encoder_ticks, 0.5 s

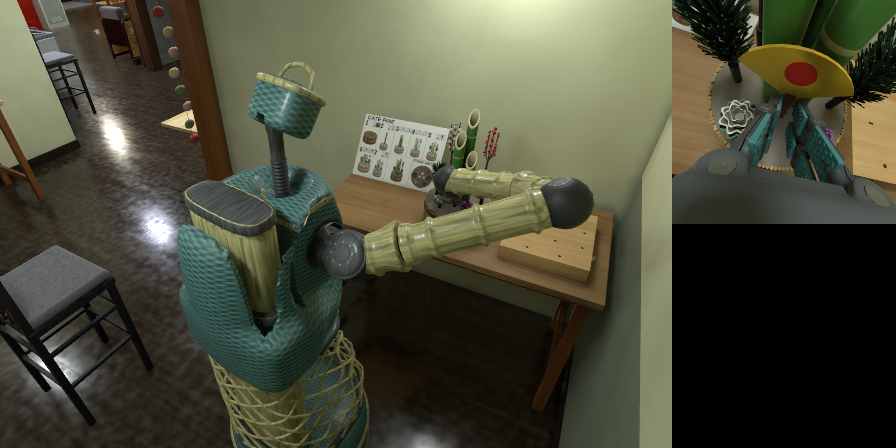R joints 137 56 38 132 53 49 83, 700 -239 129, 70 11 -71, 14 -99 -1, 17. Torso joints 501. Base. Camera -629 -738 1020, 62 51 -59, 61 -79 -3
3608,2685,2482,3555,2645,2601,2987,17,501,0,0,2048

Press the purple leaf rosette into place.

3758,2742,2479,3618,2797,2656,2893,57,501,0,0,2048
